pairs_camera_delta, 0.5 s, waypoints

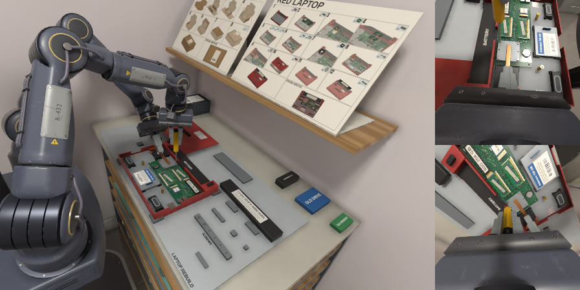R -151 -15 866, -10 82 56, -99 -5 -10, 16. L -231 19 962, 35 94 -7, -81 26 -53, 0. Base. Camera 620, 10 -83 -55

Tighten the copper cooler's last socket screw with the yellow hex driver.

R: position x=-2 y=-1 z=+0 rotation rx=-3.7 ry=+28.0 rz=+18.6 grip=-16 | L: position x=+0 y=+2 z=+1 rotation rx=+0.2 ry=-0.1 rz=+0.2 | base forward=+0 left=+0 turn_left=+0.0
